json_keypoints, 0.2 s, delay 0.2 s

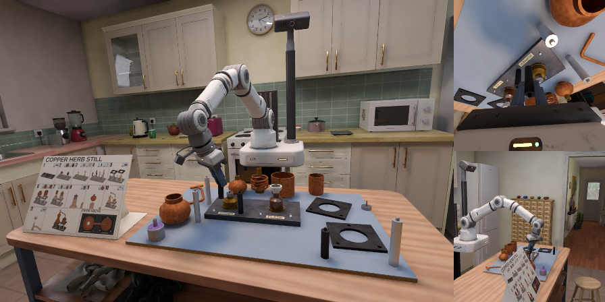R 672 -54 148, -31 22 -92, -62 -78 2, 18. Base. Camera 1360 196 402, -93 -30 -20, -29 95 -7
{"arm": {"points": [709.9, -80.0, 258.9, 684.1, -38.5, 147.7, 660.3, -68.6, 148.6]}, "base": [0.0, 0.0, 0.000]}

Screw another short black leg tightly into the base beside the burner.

{"arm": {"points": [703.1, -116.6, 221.0, 665.4, -78.5, 112.5, 650.7, -105.1, 112.6]}}
